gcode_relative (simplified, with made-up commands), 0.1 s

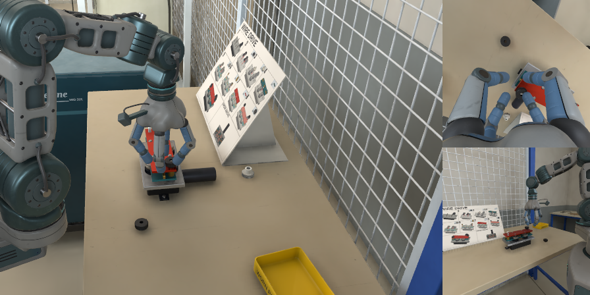R 436 -78 139, 0 0 -100, 55 83 0, 44, tips 0 -32 158, 32 0 157, 0 32 157, -31 0 157. Base. Camera 24 -908 773, 48 69 -54, 84 -54 6

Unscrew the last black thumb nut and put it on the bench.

G91 G1 X7.5 Y4.7 Z1.7 A0.0 B-0.1 C-4.0 S44.5
